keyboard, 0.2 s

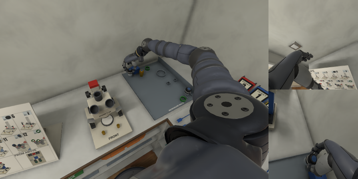R -28 560 635, 0 100 1, -97 0 23, 28, tips 16 26 124, 24 68 125, 6 68 125, -10 42 56, -22 41 51. L -475 201 176, 0 100 0, 65 0 -76, 96, tips 15 12 123, 21 -106 124, 4 -106 125, -13 -107 122, -28 -104 102. Base. Head -40 50. Camera 644, 0 77 64, 100 0 0

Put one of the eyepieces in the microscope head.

R> a2 r9 s6 q1 x15
